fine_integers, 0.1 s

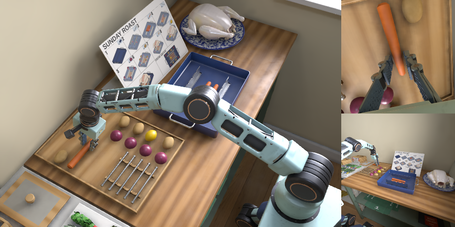R 769 105 44, 25 0 -97, 97 -2 25, 29. Base. Camera 130 609 1148, 31 -55 -78, -87 -49 0
76921,10475,4381,21014,20679,2709,2859,0,0,0

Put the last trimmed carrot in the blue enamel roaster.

77057,10435,3781,20964,20681,2698,2859,-2,-10,0
